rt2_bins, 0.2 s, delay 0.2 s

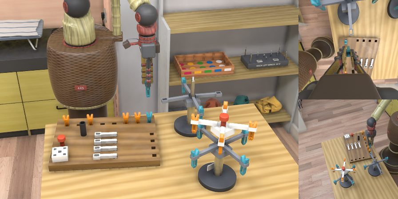R 562 325 247, 0 1 -100, 100 9 0, 13. Camera 1973 252 1059, -84 5 -54, 6 100 0

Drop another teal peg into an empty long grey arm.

0 130 146 128 128 128 133 237
